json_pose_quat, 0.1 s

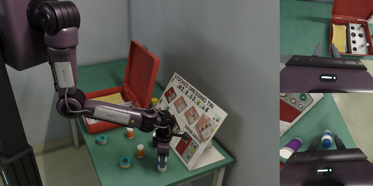R 302 -479 56, 0 0 -100, -83 -56 0, 54. L 392 258 237, 64 -31 -71, -44 -90 0, 30. Base. Camera -375 -934 868, 65 56 -51, 65 -76 0
{"right": {"position": [0.302, -0.479, 0.056], "rotation": [0.001, 0.884, -0.467, -0.002], "gripper": 0.054}, "left": {"position": [0.392, 0.258, 0.237], "rotation": [0.085, 0.899, -0.210, 0.374], "gripper": 0.030}, "base": [0.000, 0.000, 0.000]}

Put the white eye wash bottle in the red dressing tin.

{"right": {"position": [0.303, -0.479, 0.046], "rotation": [0.002, 0.884, -0.467, -0.001]}}
